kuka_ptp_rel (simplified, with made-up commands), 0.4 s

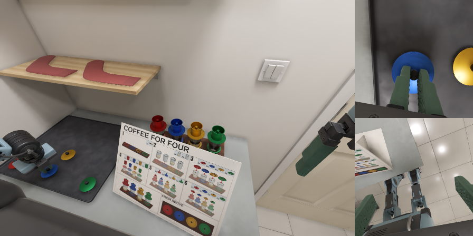R joints 129 50 -77 128 -57 104 -88, 300 -197 414, 0 0 -100, -14 -99 0, 110. L joints 88 92 -106 95 -114 56 91, 317 657 49, 7 29 -95, 97 -25 0, 12. Torso joints 487. Base. Head 15 40. Camera 136 22 619, 74 20 -64, 26 -97 0

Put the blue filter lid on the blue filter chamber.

R: PTP_REL {A1 0.00, A2 -0.05, A3 -0.01, A4 -0.03, A5 -0.01, A6 0.00, A7 0.02}
L: PTP_REL {A1 2.81, A2 -1.06, A3 6.04, A4 9.73, A5 -1.71, A6 11.23, A7 3.96}
L: GRIP(0.0)
